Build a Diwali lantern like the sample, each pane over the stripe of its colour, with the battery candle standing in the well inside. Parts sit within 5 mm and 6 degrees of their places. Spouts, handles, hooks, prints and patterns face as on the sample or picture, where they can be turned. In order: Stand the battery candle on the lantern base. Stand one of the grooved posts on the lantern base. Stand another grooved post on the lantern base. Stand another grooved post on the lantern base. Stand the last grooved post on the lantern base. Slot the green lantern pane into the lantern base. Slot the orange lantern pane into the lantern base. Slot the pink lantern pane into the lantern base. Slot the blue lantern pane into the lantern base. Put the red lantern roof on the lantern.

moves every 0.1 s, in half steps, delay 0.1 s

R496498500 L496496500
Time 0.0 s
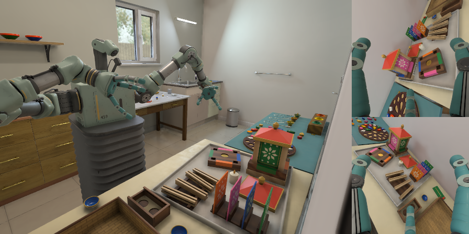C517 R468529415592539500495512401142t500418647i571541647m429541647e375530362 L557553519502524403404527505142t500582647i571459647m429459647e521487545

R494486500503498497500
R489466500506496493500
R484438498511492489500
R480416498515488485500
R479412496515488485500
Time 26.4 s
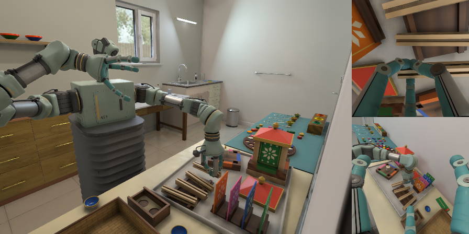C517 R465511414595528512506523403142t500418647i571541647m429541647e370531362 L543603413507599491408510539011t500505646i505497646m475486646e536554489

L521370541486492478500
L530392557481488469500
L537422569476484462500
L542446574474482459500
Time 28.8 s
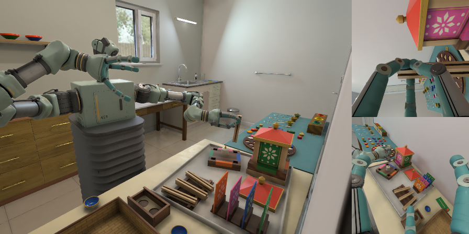C517 R465511414595528512506523403142t500418647i571541647m429541647e370531362 L584574472596503474485589456011t500505646i505497646m475486646e536561556

L499548503498500496500
hold
L496504502
hold
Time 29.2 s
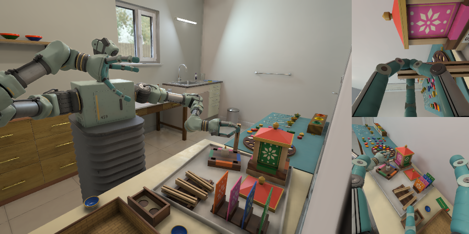C517 R465511414595528512506523403142t500418647i571541647m429541647e370531362 L584583473596501474487588455011t500505646i505497646m475486646e536564556

hold
L498504501501500497500
L497510499502498495500
L497516499
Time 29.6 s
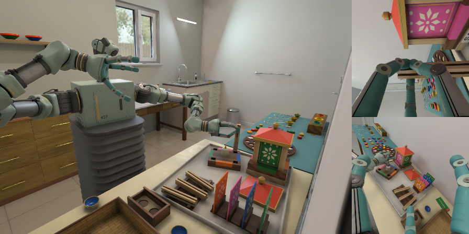C517 R465511414595528512506523403142t500418647i571541647m429541647e370531362 L584584473597500474488589456011t500505646i505497646m475486646e536564555

L497514499e497524493
L498512501e495522498
L498510501e494522500
L498512501e496518500
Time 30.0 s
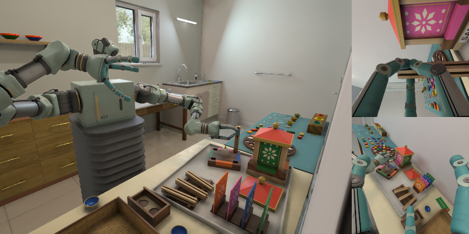C517 R465511414595528512506523403142t500418647i571541647m429541647e370531362 L584586472597499475489589456011t500505646i505497646m475486646e535568555

L498512501e495518498
L496510502
hold
Lt500476483
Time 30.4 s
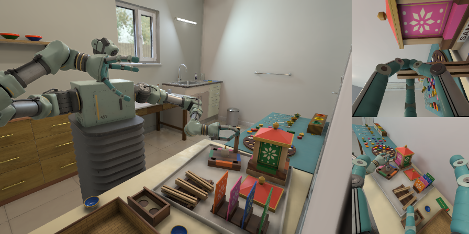C517 R465511414595528512506523403142t500418647i571541647m429541647e370531362 L584587473597498475490589456011t500505645i505496646m475485646e534570555

L497506499
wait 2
L498516501
L499528503
L499538503e493524499
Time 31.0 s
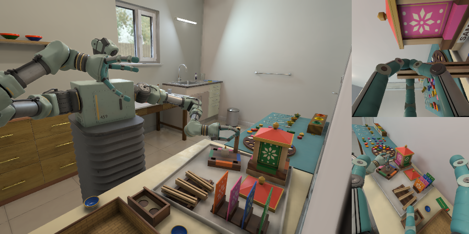C517 R465511414595528512506523403142t500418647i571541647m429541647e370531362 L585588472597498475491589456011t500504645i505496646m476485646e534570555

L499542503e493526499
L501538502e494522500
hold
hold
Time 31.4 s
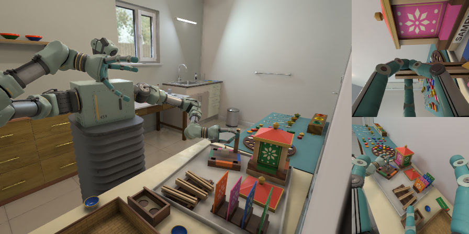C517 R464511414595528512506523403142t500418647i571541647m429541647e370531362 L585591472597497475491589456011t500503645i505495646m477482646e533573555

hold
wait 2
L497524503
L498532505
Le494516500
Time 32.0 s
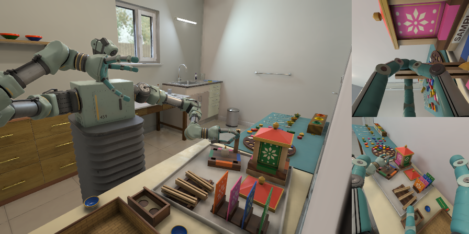C517 R464511414595528512506523403142t500418647i571541647m429541647e370531362 L585592472597497475491589455011t500503645i505495646m477482647e533574555

L500528504
L499522503
hold
L499520503500502506500m534525477
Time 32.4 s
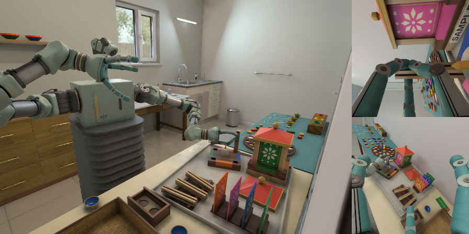C517 R464511414595528512506523403142t500418647i571541647m429541647e370531362 L585593473597496475492589455011t500503645i505495646m477481647e532575555

hold
hold
hold
Lt500510501i502501498m498499500
Lt500512501i508498500m492495500
